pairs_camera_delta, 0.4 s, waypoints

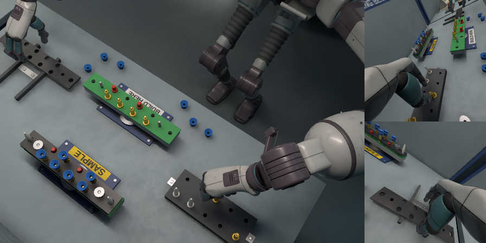R -488 -241 1210, -2 45 89, -59 72 -37, 71, tips 22 12 154, 30 104 155, 6 104 155. L 97 187 976, -1 46 89, 100 -7 4, 12, tips 21 -35 154, 23 -81 155, 8 -54 93. Base. Camera 1058, 2 -45 -89

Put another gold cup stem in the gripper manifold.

R: position x=+0 y=+0 z=+0 grip=-1 thumb thumb_x=+0 thumb_y=+0 thumb_z=+0 index index_x=+0 index_y=+0 index_z=+0 middle middle_x=+0 middle_y=+0 middle_z=+0 | L: position x=-1 y=+16 z=+33 rotation rx=+0.0 ry=-0.6 rz=-0.2 grip=-5 thumb thumb_x=+0 thumb_y=-6 thumb_z=+0 index index_x=+1 index_y=+4 index_z=+0 middle middle_x=+0 middle_y=+0 middle_z=+0 | base forward=+0 left=+0 turn_left=+0.0
